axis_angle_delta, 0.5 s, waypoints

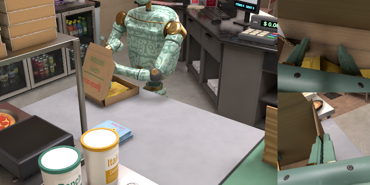R 490 -111 1071, 96 -15 -22, -16 -99 -4, 2. L 570 44 875, 67 13 -73, -5 -97 -22, 59. Base. Camera 1730 1556 1810, -64 -64 -43, -70 71 -1

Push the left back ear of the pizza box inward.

right position: 4.7 -0.5 1.4; rotation: -0.02 0.91 0.42 10.0; gripper: 0.0
left position: 0.1 0.1 -0.3; rotation: 0.81 0.53 0.24 0.8; gripper: 6.0
